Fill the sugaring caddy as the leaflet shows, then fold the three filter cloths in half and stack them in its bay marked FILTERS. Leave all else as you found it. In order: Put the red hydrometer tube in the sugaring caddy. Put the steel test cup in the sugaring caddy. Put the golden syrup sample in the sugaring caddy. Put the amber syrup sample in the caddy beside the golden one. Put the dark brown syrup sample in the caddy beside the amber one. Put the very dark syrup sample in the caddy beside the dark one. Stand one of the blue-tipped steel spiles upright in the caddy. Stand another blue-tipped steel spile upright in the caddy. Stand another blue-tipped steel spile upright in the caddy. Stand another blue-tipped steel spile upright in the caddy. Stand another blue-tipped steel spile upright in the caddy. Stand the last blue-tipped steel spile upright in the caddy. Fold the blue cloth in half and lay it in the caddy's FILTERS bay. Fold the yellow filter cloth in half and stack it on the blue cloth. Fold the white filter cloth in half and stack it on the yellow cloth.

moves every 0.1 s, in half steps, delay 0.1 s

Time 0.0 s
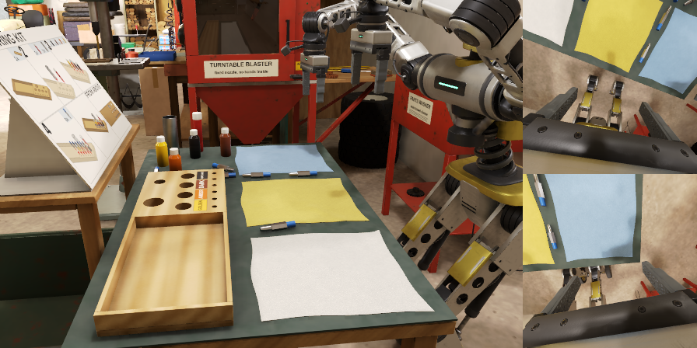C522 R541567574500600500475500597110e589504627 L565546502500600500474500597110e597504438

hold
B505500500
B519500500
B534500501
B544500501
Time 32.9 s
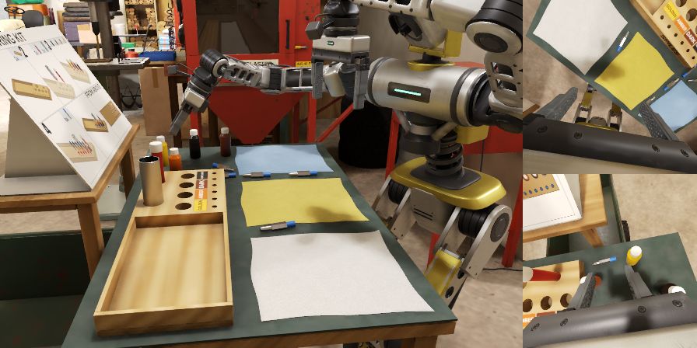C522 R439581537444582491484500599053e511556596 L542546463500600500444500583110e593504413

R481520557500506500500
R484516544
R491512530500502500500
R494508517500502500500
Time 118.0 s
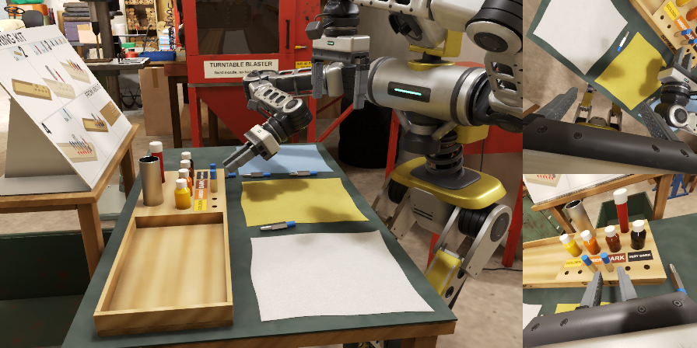C522 R481592490420554472470505595027e499558573 L542546463500600500444500583110e593504413

R502494513479520489500
R499496513477522488500
R497498512477524488500
R497498512479522489500
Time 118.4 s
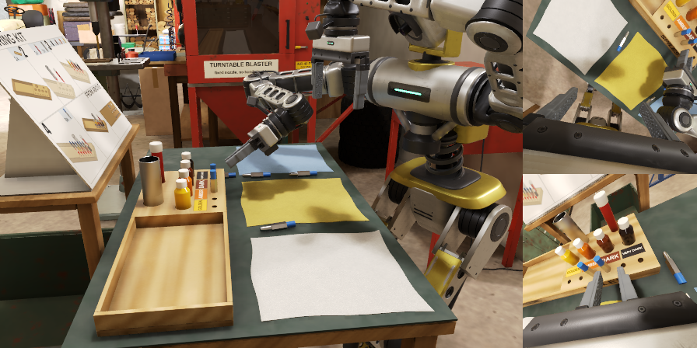C522 R482590493421557477489524596027e500558574 L542546463500600500444500583110e593504413

R498496515479522489500
R499496513477522488500
R500496512477522488500
R497496512477524488500
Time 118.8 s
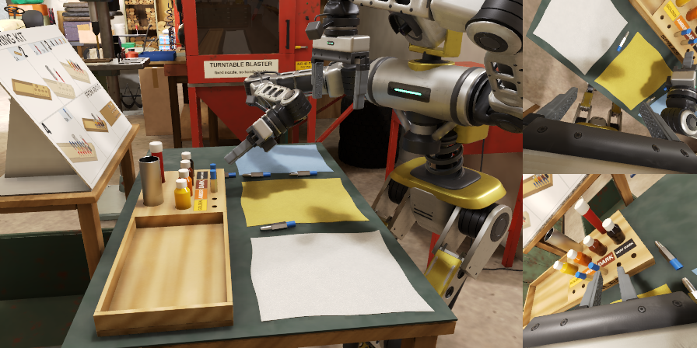C522 R481589496423560480507540591027e500559575 L542546463500600500444500583110e593504413

R497496512477524488500
R497496512477522488500
R499496513479522489500
R500496512479522489500
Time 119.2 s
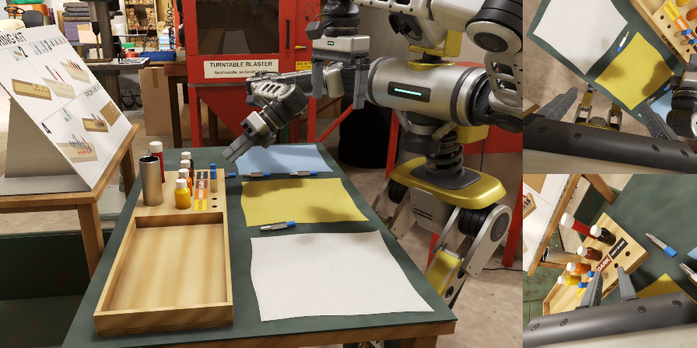C522 R481588499425564482526553580027e501560577 L542546463500600500444500583110e593504413

R500496512477522488500
R499498513477522488500
R497496512477524488500
R498496511477524488500
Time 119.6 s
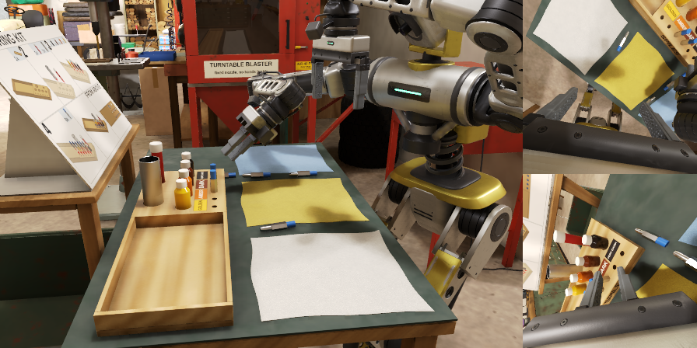C522 R481588501428567483542562567027e502560580 L542546463500600500444500583110e593504413

R500496512479522489500
R500496512479522489500
R498496511477522488500
R498496511477522488500
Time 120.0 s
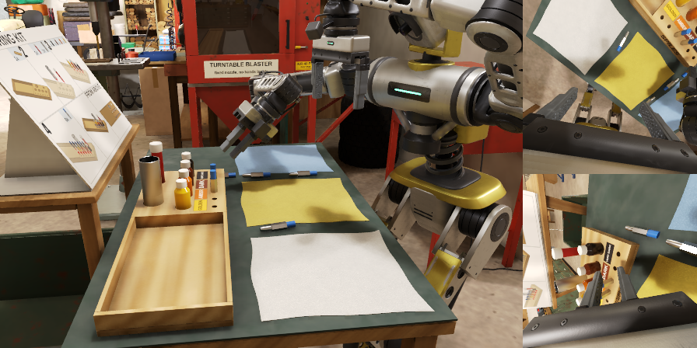C522 R481587504431571484559567545027e503560582 L542546463500600500444500583110e593504413

R500498512478524491500
R500498512478524491500
R500500512478524491500
R500502512480524490500
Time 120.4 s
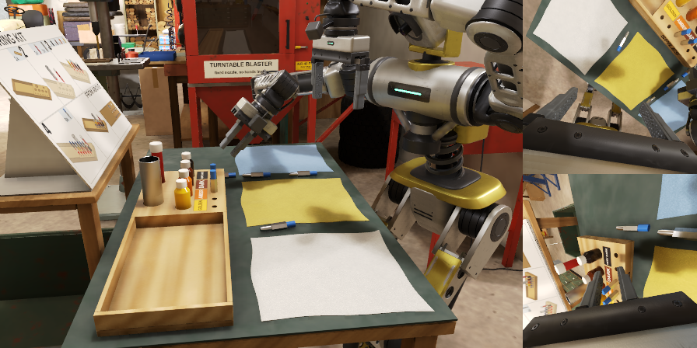C522 R480586507434573483570568521027e505560585 L542546463500600500444500583110e593504413

R502504513481526493500
R502504513481528493500
R503506511481528493500
R503506511481528493500
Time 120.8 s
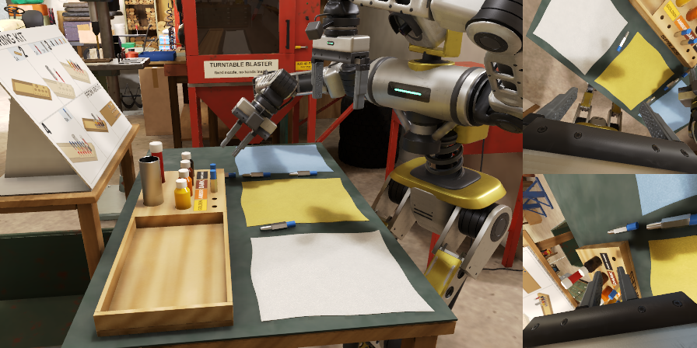C522 R481587509436575485576565497027e506561587 L542546463500600500444500583110e593504413

R504506512483528494500
R503506514483528494500
R502506513481528493500
R502508513481528493500
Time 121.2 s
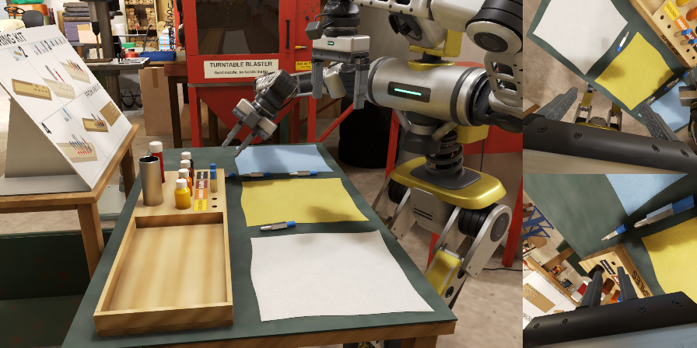C522 R481588511436576488576560475027e507562588 L542546463500600500444500583110e593504413

R504508512483526494500
R504506512483526494500
R504506512481528493500
R503506511481528493500
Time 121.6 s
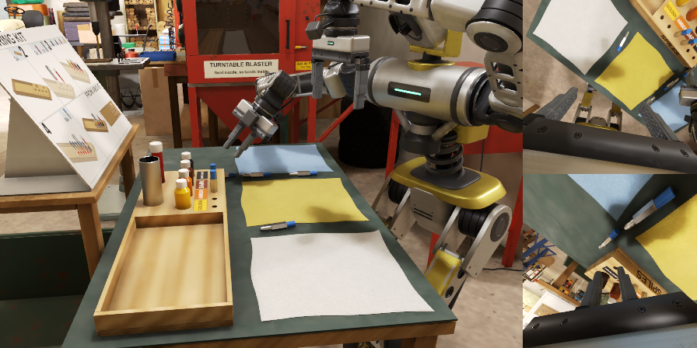C522 R482590514438578490572551452027e508562590 L542546463500600500444500583110e593504413

R503506511483528494500
R502508513483528494500
R502508513481528493500
R504506512481528493500
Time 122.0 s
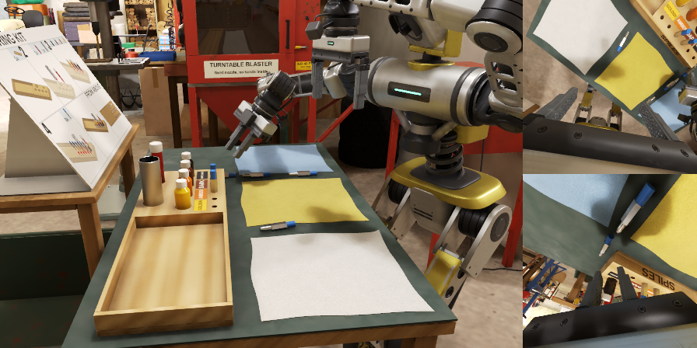C522 R482591517441580492560538429027e509563591 L542546463500600500444500583110e593504413

R504506512483528494500
R503506511483528494500
R503508511481528493500
R503506511480528495503
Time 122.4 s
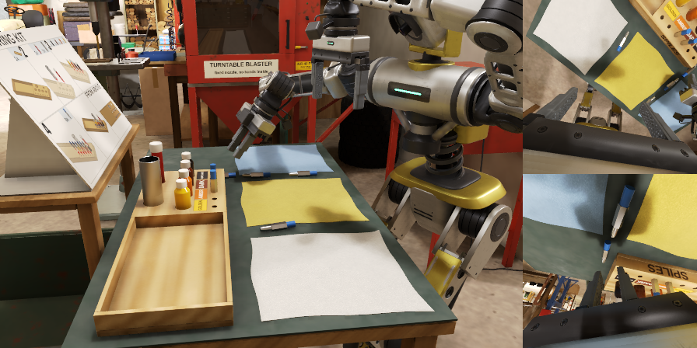C522 R483593520443582493545524414027e511563594 L542546463500600500444500583110e593504413

R504506512482528496500
R503508511483526494500
R501510510484524492500
R499512509485522493500
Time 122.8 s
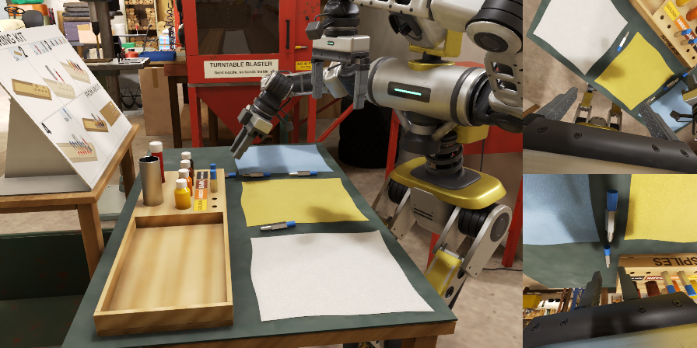C522 R484594522445583493527510404030e513562596 L542546463500600500444500583110e593504413

R494518506489518495500
R491522504492514497500
R487524502494508499500
R488522500
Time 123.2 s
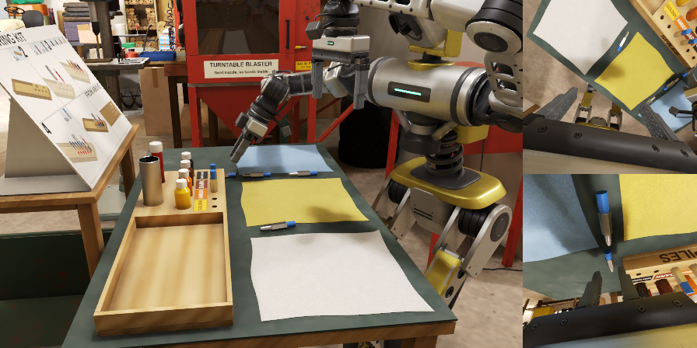C522 R482598523447585493515501401030e514562598 L542546463500600500444500583110e593504413

R491516499
R494510499
hold
hold
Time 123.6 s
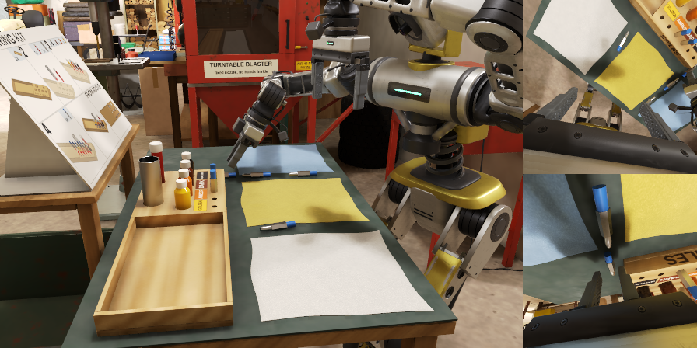C522 R480601523447585492515500401030e515562599 L542546463500600500444500583110e593504413

hold
R498502499
R496504500
R494510499500502500500
R491514499
R489516498500502500500
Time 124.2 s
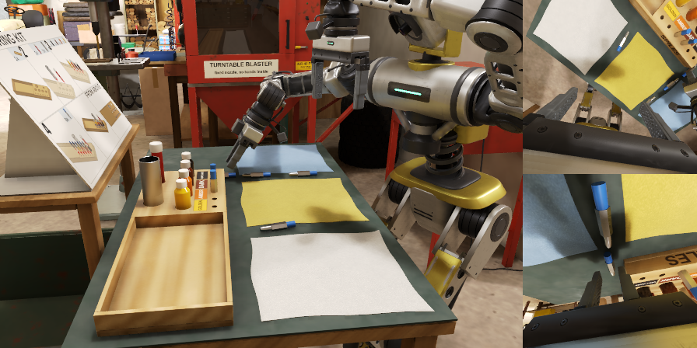C522 R480602523447585493514500401030e514563598 L542546463500600500444500583110e593504413

R488518497500502500497
R488520497
R487520499500502500500
R489518498
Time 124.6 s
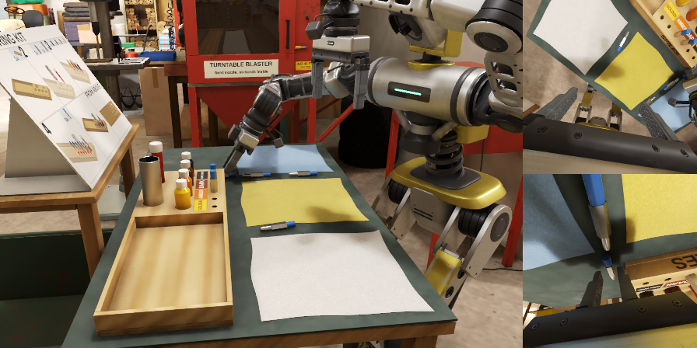C522 R477606522447585493513500401027e514565597 L542546463500600500444500583110e593504413

R489514498
R494510499
R496506500500502500500
hold
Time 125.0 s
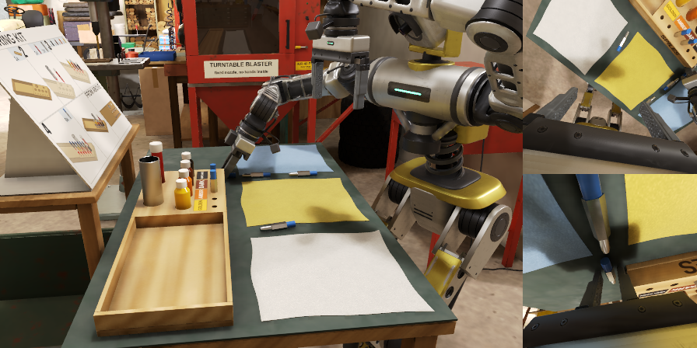C522 R475609522447585494512500401027e514566597 L542546463500600500444500583110e593504413

hold
R500500500
hold
R500500500500500500473
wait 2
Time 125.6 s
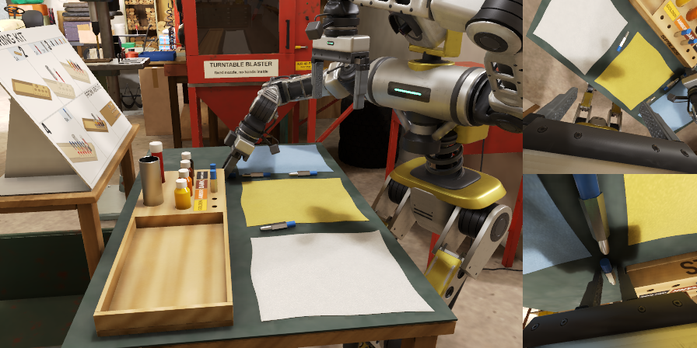C522 R475610522447585494511500401027e514567596 L542546463500600500444500583110e593504413

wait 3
R502494501
R504488500
R509478501
R511468502
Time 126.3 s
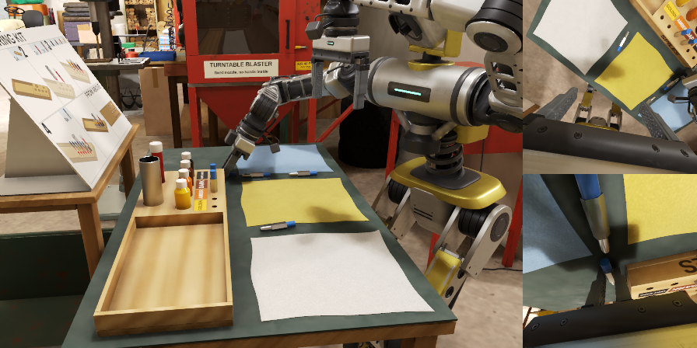C522 R475609522447585494511500401016e514566597 L542546463500600500444500583110e593504413

R513458501500498500500
R516454501502496501500
R516456501506494501500
R512464500508488503500
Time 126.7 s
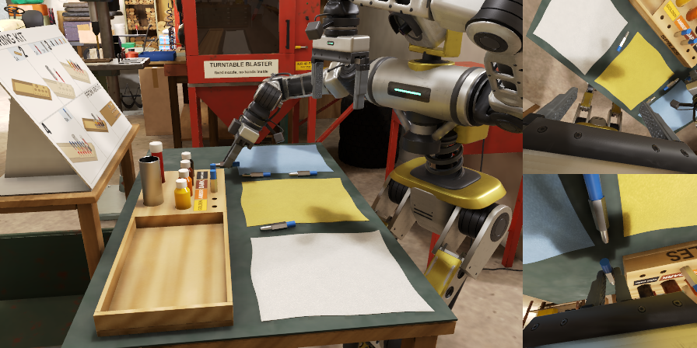C522 R478602522447585494512500401016e513564597 L542546463500600500444500583110e593504413

R507474497512482503500
R503482495516478505500
R500490493517476506500
R499492494519474507500
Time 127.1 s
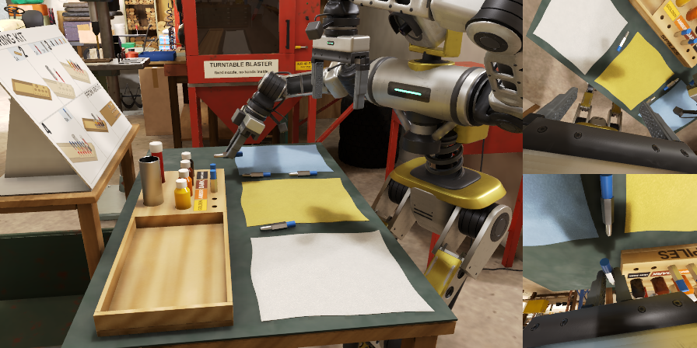C522 R480594522445584495524510404016e512563595 L542546463500600500444500583110e593504413

R499492494519474507500
R500494493519474507500
R497494493520472505500
R499492494520472505500
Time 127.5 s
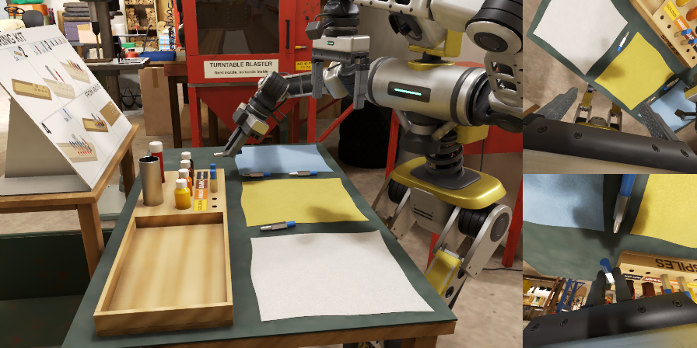C522 R480593520442581495541525412016e511563594 L542546463500600500444500583110e593504413

R499492494517474506500
R499494494517474506500
R499494494520474505500
R500492493519472507500
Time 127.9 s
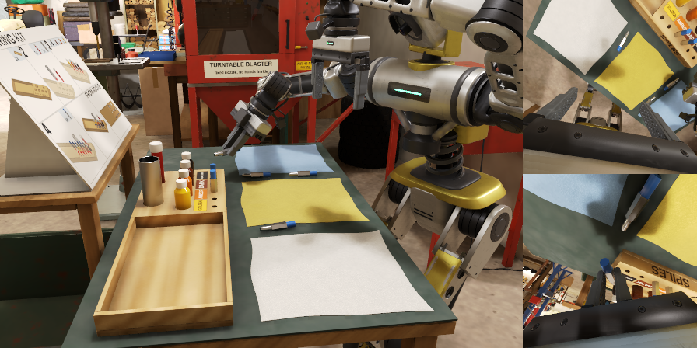C522 R479591519439579495557538427016e510563593 L542546463500600500444500583110e593504413

R498492492519472507500
R497494493519474507500
R499494494518474504500
R500492493518472504500
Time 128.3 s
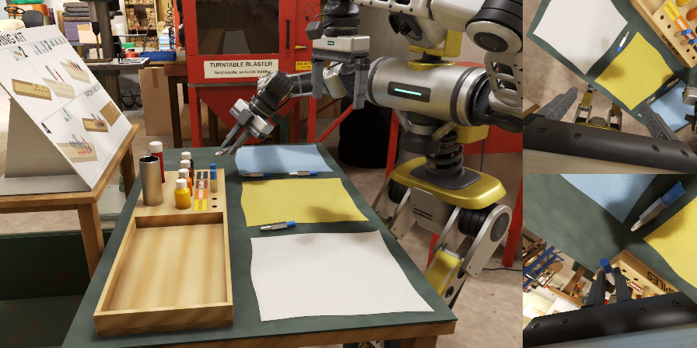C522 R479590518437577494567551446016e509562592 L542546463500600500444500583110e593504413

R500492493519472507500
R500494493519474507500
R500494493519474507500
R498492492519472507500
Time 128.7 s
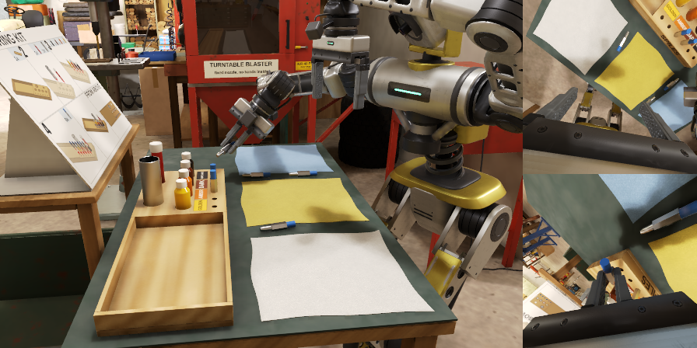C522 R479589517435575492573559466016e509562591 L542546463500600500444500583110e593504413

R500492493519472507500
R499494494518474504500
R499494494518474504500
R498494492519474507500
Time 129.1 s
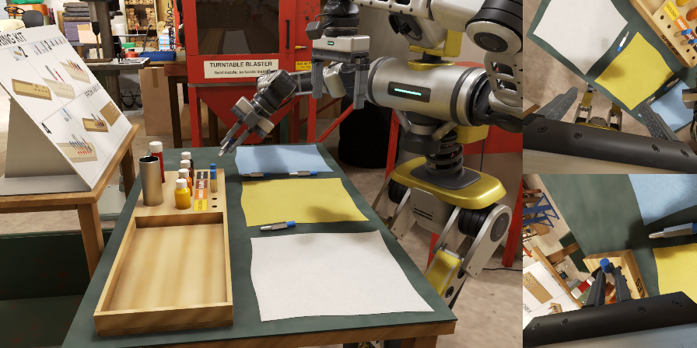C522 R479587515433573489574567493016e509561591 L542546463500600500444500583110e593504413

R498494492521474508500
R498496492522476507500
R496496491521476508500
R495498490522478509500
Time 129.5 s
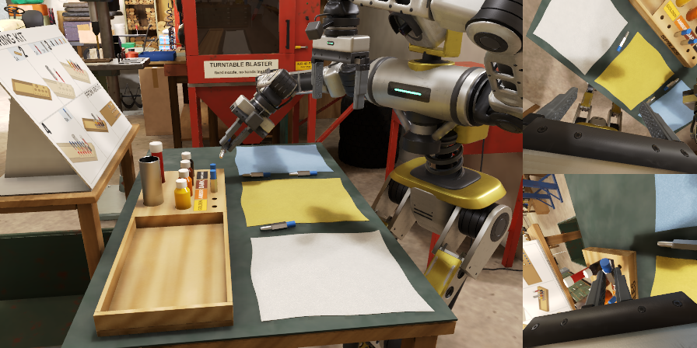C522 R478586513432572487570569518016e508560591 L542546463500600500444500583110e593504413

R496500491524478510500
R495500490524478510500
R497500489524478510500
R495500490524480510500
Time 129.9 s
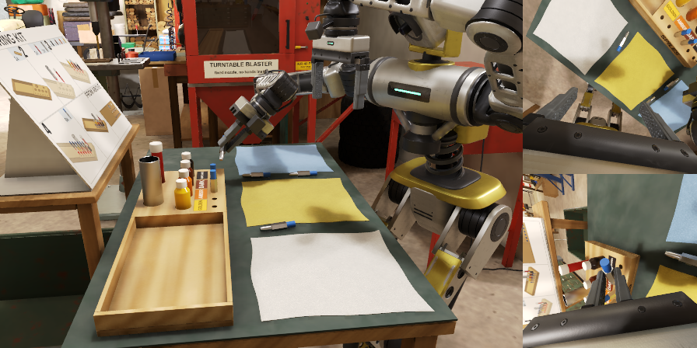C522 R477586511429569487560569541016e507560588 L542546463500600500444500583110e593504413

R495500490524480508500
R496500488524478508500
R497500489524478510500
R495500490524478510500
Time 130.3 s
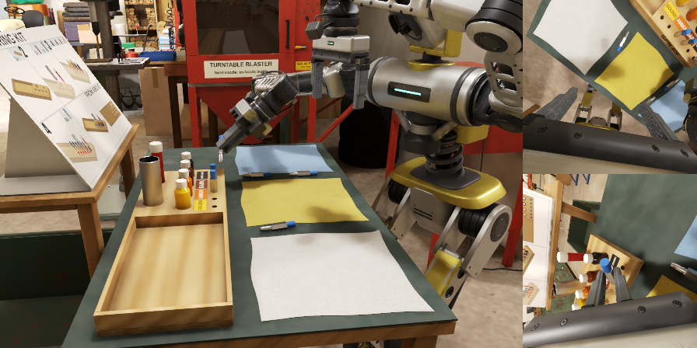C522 R476586509426566488547563561016e505561585 L542546463500600500444500583110e593504413

R495500490524478510500
R496500488522478509500
R496500488522478509500
R495500490524480510500e494488491
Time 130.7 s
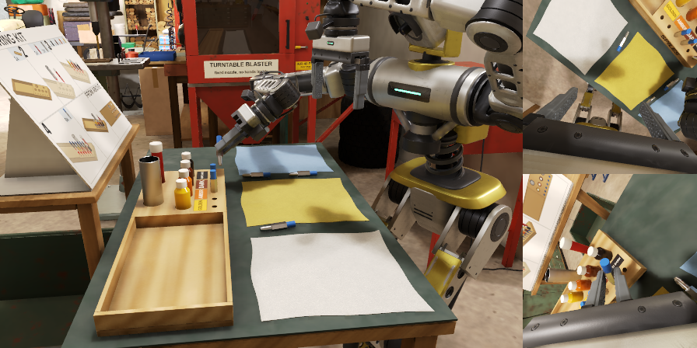C522 R475586507423563487533555577016e504560584 L542546463500600500444500583110e593504413

R496500491524480510500e495490490
R497498489524478510500
R496500488524478508500
R496500488524478508500
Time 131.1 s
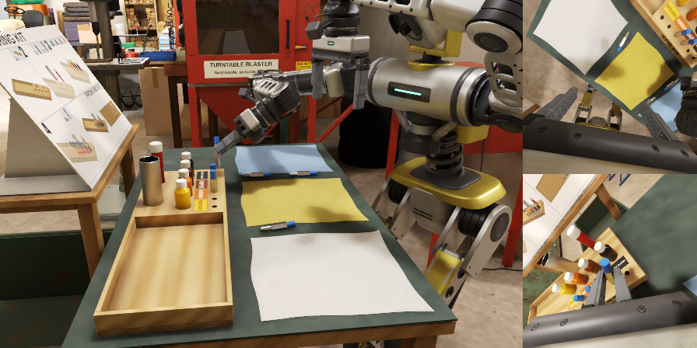C522 R474586504421559486513540591016e503559582 L542546463500600500444500583110e593504413

R496500488524478510500
R496500488524478510500
R496500488524478510500
R496500488522480509500
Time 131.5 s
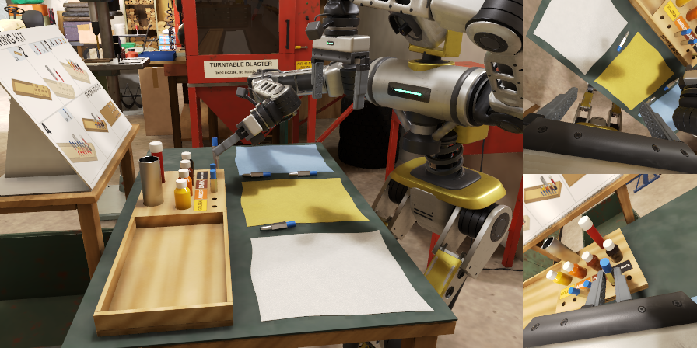C522 R474586502419557483498525597016e502558581 L542546463500600500444500583110e593504413

R497502489521480508500
R496504491521482508500
R496508491517486506500
R496512491511490505500
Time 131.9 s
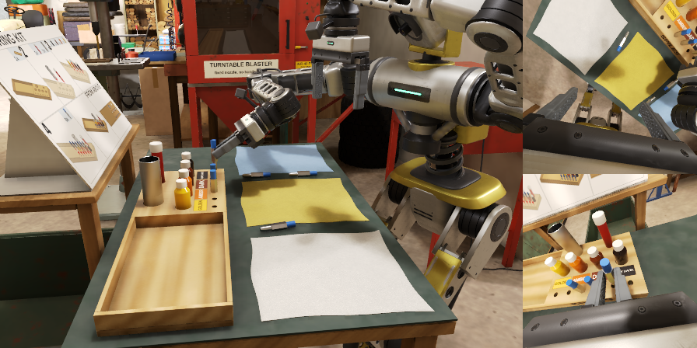C522 R473586499418554480480506598016e502558580 L542546463500600500444500583110e593504413

R497512493505494503500
R498514496
R499510497
R499506497500500500500
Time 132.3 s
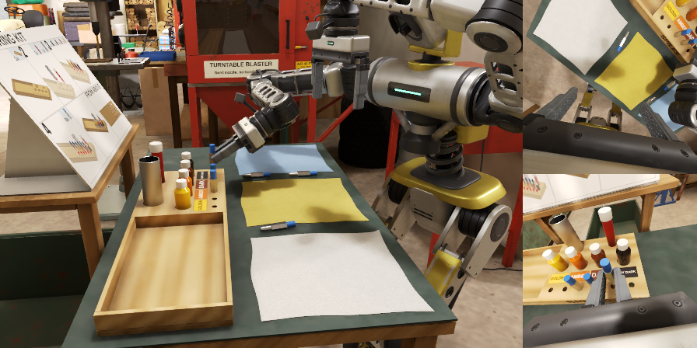C522 R472588497418553479475500597016e502558579 L542546463500600500444500583110e593504413

hold
R500502500
hold
hold
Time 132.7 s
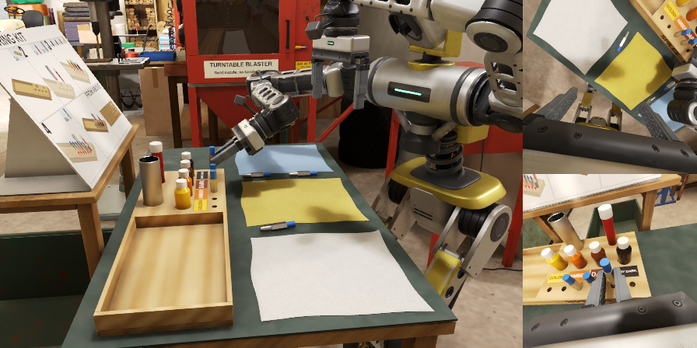C522 R472590497418553479475500597016e502559579 L542546463500600500444500583110e593504413

hold
R500502500
R500504500
R500508500
R501510498
R501510498
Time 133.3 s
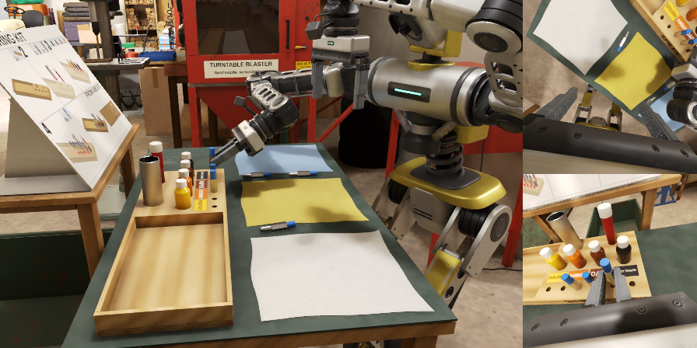C522 R472591497418553479475500597016e502559579 L542546463500600500444500583110e593504413

R500508500
R500508500
R500510500
R500510500
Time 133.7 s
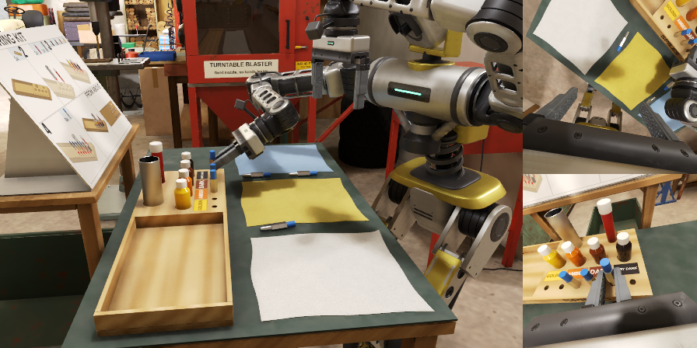C522 R472592497418553479475500597016e502560579 L542546463500600500444500583110e593504413

R499510502
R499508502
R499508502502500501500
R499510502e498496499
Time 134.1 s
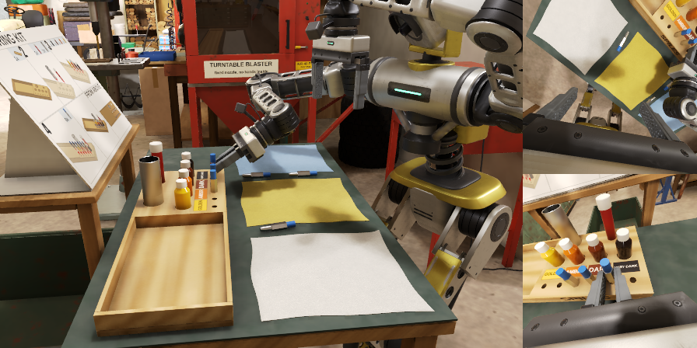C522 R472595497418553478475500597016e502561579 L542546463500600500444500583110e593504413

R499510502e497490498
R499508502e496486495
R499510502e496486500
R499510502e496486495
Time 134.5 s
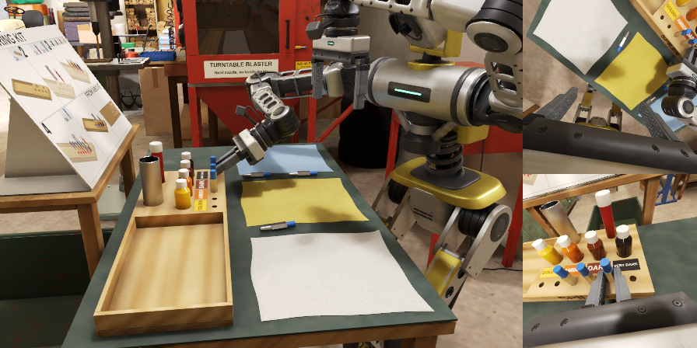C522 R472596497418553479475500597016e502559579 L542546463500600500444500583110e593504413

R499508502e496486495
R499506502e497490498
R499508502e498494496
R500500500500500500500
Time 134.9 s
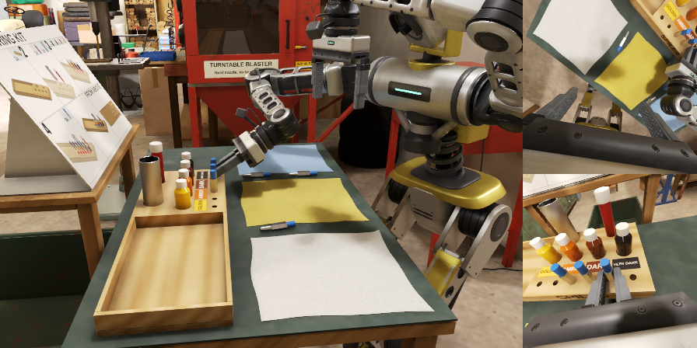C522 R472597497418552478475500597016e501556578 L542546463500600500444500583110e593504413

R499500502501500498500
hold
hold
hold
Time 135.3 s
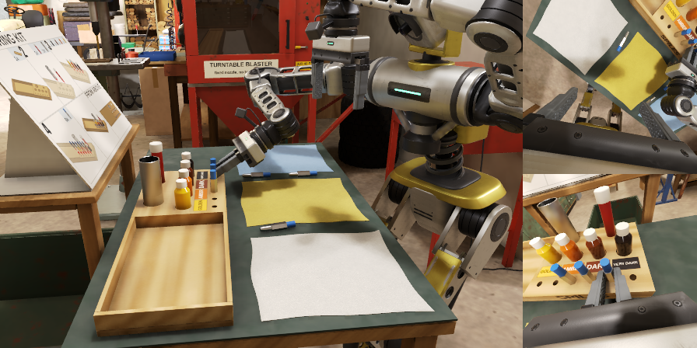C522 R472597497418553478475500597016e501556578 L542546463500600500444500583110e593504413

hold
R499502502500500500511
hold
hold
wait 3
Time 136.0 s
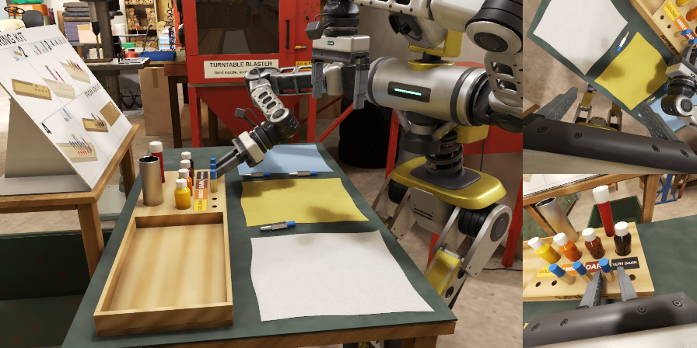C522 R472598497418553478475500597027e501556578 L542546463500600500444500583110e593504413

R501498498 L498502499500498500500
R503496499 L498504499500494500497
R506496501 L497508498501486503500
R508494503 L492512497501482506497
R511492502 L489516495501476506500
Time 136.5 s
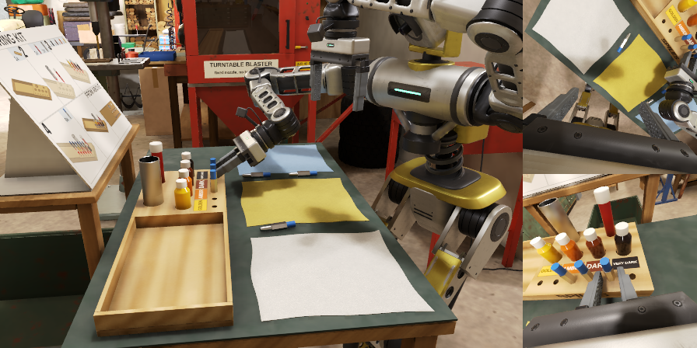C522 R473597497418553478475500597027e501556578 L541547463499600500438499578104e593504413

R512490503 L489520495501470506496
R517490503 L490520494501468506500
R520488505 L488520493503468507496
R520486505 L485520493503466507500
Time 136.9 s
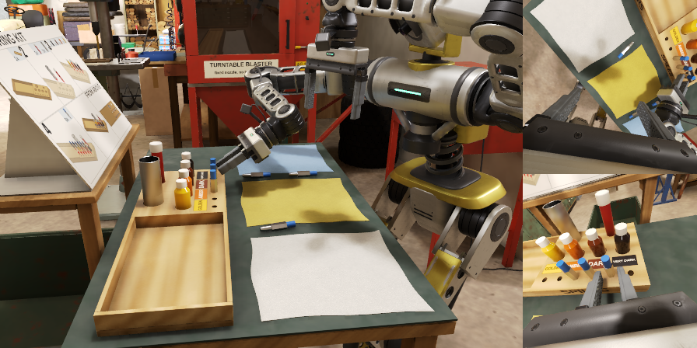C522 R476595498418553478475500597027e501555578 L539551461494600501423495563096e594504412

R520486505501502498500 L488522493503466507497e507496497
R519486507500502496500 L488520493500466507500e507492500
R516488508499504494500 L488520493500468507496e504496500
R513490510498506492500 L487522494503468507500e503498499
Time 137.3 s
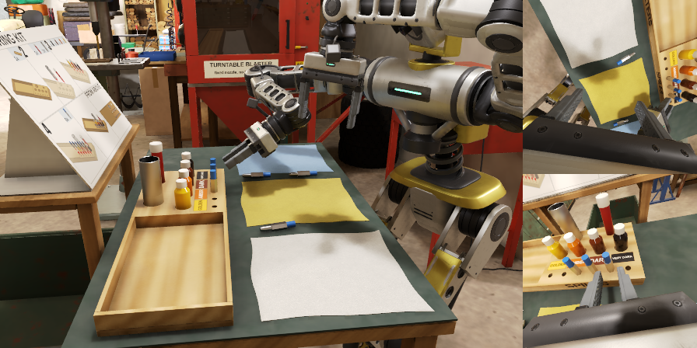C522 R480592499419555479476501597027e501554578 L536556460489599500410490541089e595504411

R510490511498506492503 L487520494503466507497
R506490513497508489500 L488520493503466507500
R505492515497510486500 L488520493500468507496
R502492515496512483500 L486522492500468507500
